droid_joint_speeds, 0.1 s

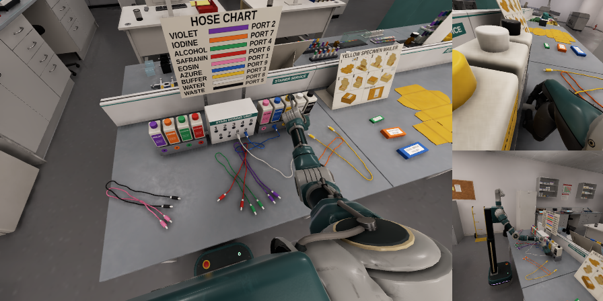R joints 31 27 2 52 -17 -60 102, 620 -546 851, 47 -7 -88, -15 -99 0, 1, tips 13 36 105, 19 58 108, 6 46 63, -10 43 56, -22 42 50. Torso joints 803. Base. Head -15 56. Camera 117 -23 1512, 54 -14 -83, -26 -97 0

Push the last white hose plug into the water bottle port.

[-0.17, 0.02, 0.07, 0.20, 0.06, 0.08, 0.03, 1.00, 0.000, 0.000, 0.000, 0.000, 0.000, 0.000, 0.000, 0.000, 0.000, 0.000, 0.000, 0.000, 0.000, 0.000, 0.000, 0.000, 0.000, 0.000, 0.00, 0.00, 0.00]
